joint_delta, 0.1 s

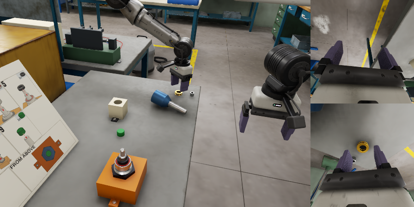R joints -4 68 -86 130 0 -62 -47, 40 -297 846, 0 0 -100, -70 -71 0, 58. L joints 46 9 -71 90 46 -98 70, 447 -35 968, 0 0 -100, 0 -100 0, 94. Torso joints 512. Camera 960 -215 1319, -83 -17 -53, -23 97 4

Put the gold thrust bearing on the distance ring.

R498493500488498505501500
